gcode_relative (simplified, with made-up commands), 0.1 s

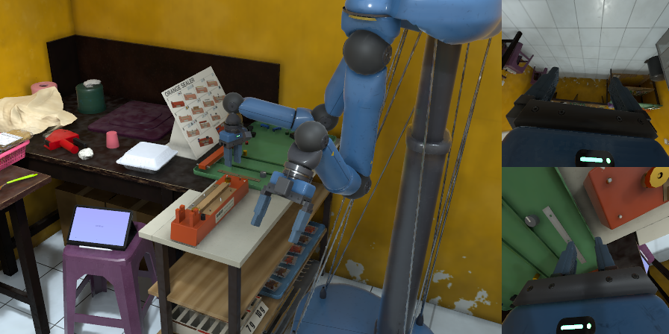R 523 -135 90, 0 1 -100, 49 87 1, 36. L 227 544 278, 23 51 -83, -91 41 0, 94. Base. Camera 43 1523 932, 21 -87 -45, -97 -25 2

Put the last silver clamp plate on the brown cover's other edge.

T1 G91 G1 X-2.1 Y-13.9 Z-4.1 A0.0 B-0.1 C4.2 S35.8
